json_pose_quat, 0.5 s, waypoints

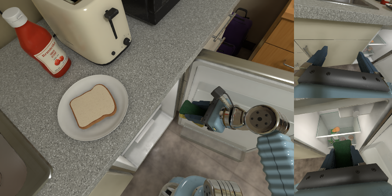R 281 -396 778, 73 -10 -68, -11 -99 2, 46. L 325 247 847, 82 -36 -45, -40 -91 -1, 94. Camera 282 -153 1317, 28 -36 -89, -88 -46 -9
{"right": {"position": [0.281, -0.396, 0.778], "rotation": [0.033, 0.914, -0.046, 0.401], "gripper": 0.046}, "left": {"position": [0.325, 0.247, 0.847], "rotation": [0.102, 0.832, -0.180, 0.514], "gripper": 0.094}}

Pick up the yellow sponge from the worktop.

{"right": {"position": [0.329, -0.362, 0.669], "rotation": [0.032, 0.919, -0.039, 0.391], "gripper": 0.045}}
